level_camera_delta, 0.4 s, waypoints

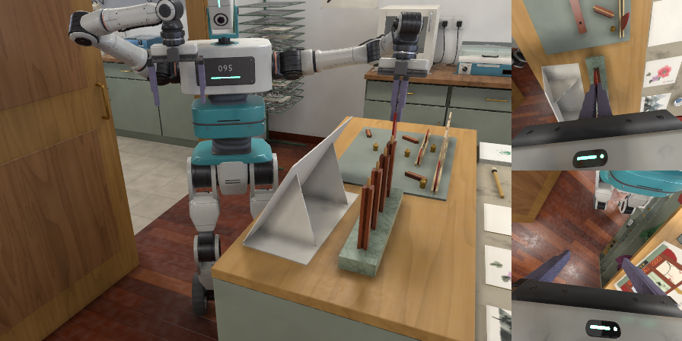R -241 335 1244, 0 100 0, 100 0 4, 128. L 398 385 1172, -8 98 -16, 89 0 -45, 5. Base. Camera 663, -1 42 91, 100 3 0

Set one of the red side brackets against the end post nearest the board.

R500500500 L498598498500499501495 B500500500
